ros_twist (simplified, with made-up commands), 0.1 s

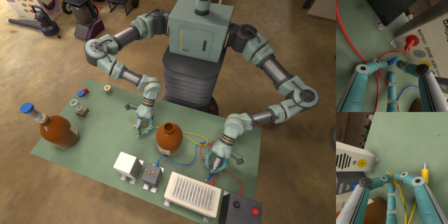R 550 -136 46, 70 -7 -71, -71 7 -71, 9, tips 0 -10 145, 13 6 146, -12 5 146. L 609 249 25, 73 -12 -67, 66 -12 74, 24, tips 0 20 147, 18 -11 147, -17 -10 147. Base. Camera 828 139 850, -47 -20 -86, -34 94 -3

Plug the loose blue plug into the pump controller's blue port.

right_twist: {linear: {x: 0.000, y: 0.000, z: 0.000}, angular: {x: 0.00, y: 0.00, z: 0.00}}
right_gripper: {position: 0.000}
right_thumb: {thumb_x: 0.000, thumb_y: 0.000, thumb_z: 0.000}
right_index: {index_x: 0.000, index_y: 0.000, index_z: 0.000}
right_middle: {middle_x: 0.000, middle_y: 0.000, middle_z: 0.000}
left_twist: {linear: {x: 0.002, y: -0.004, z: -0.005}, angular: {x: 0.00, y: 0.00, z: 0.00}}
left_gripper: {position: 0.024}
left_thumb: {thumb_x: 0.000, thumb_y: 0.000, thumb_z: 0.000}
left_index: {index_x: 0.000, index_y: 0.000, index_z: 0.000}
left_middle: {middle_x: 0.000, middle_y: 0.000, middle_z: 0.000}
cmd_vel: {linear: {x: 0.000, y: 0.000}, angular: {z: 0.00}}
